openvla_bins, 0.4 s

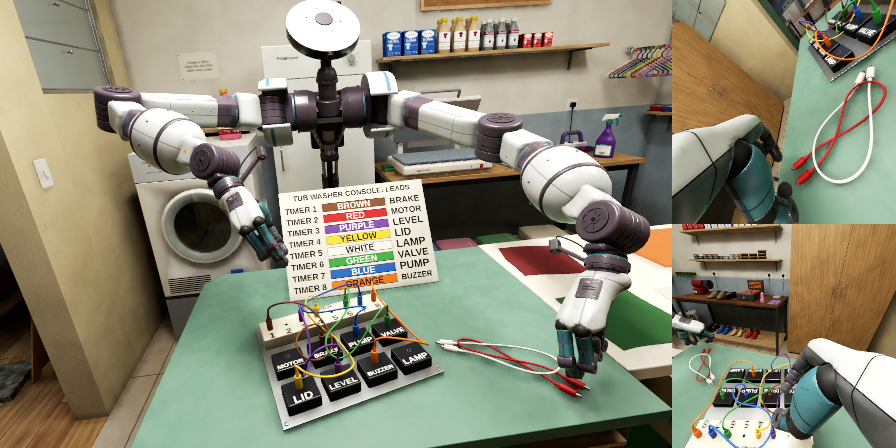R -117 64 781, 55 76 34, 10 35 -93, 14, tips 21 34 153, 23 82 155, 8 55 93. L 438 251 635, 22 96 15, 77 -27 57, 21, tips 24 -29 133, 25 -87 135, 8 -54 93. Base. Camera 536, -7 -93 -35

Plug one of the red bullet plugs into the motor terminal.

128 128 128 128 128 128 31 128 128 128 128 128 128 128 128 128 129 139 133 128 128 128 46 128 128 128 128 128 128 128 128 128 128 128 128
